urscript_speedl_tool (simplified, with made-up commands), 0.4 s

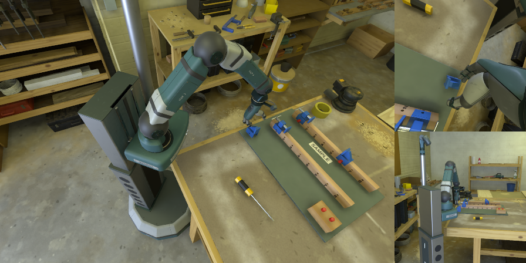R 353 782 641, 61 79 11, -78 62 -13, 58, tips 15 10 125, 21 83 126, 4 84 125. Base. Camera 915, 4 81 58, 100 -5 0

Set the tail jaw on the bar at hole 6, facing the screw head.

speedl(in_tool([0.001, 0.018, 0.008, -0.03, -0.06, -0.09]), a=5)
rq_move(99)
set_thumb([0.000, 0.000, 0.000])
set_index([0.000, 0.000, 0.000])
set_middle([0.000, 0.000, 0.000])
set_base([0.000, 0.000, 0.000])
